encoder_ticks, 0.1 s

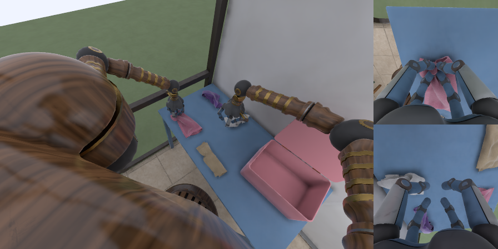R joints 9 78 -104 80 80 -74 -31, 668 105 929, -1 0 -100, -26 97 0, 47, tips 0 -34 179, 34 0 179, 0 33 179, -34 0 179. L joints 68 84 -129 97 77 -53 -119, 569 482 819, 0 0 -100, 91 42 0, 13, tips 0 16 179, 16 0 178, 0 -17 177, -16 -1 178. Torso joints 459. Base. Head 35 58. Camera 94 44 1685, 43 30 -85, 57 -82 0
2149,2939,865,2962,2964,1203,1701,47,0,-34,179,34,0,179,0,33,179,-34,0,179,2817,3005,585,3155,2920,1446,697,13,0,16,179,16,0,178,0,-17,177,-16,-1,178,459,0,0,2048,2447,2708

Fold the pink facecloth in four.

2148,2939,865,2962,2964,1202,1700,48,0,-34,179,34,0,179,-1,33,179,-34,0,179,2817,3004,585,3153,2918,1447,697,1,0,10,175,8,0,173,0,-11,173,-8,0,173,459,0,0,2048,2446,2708
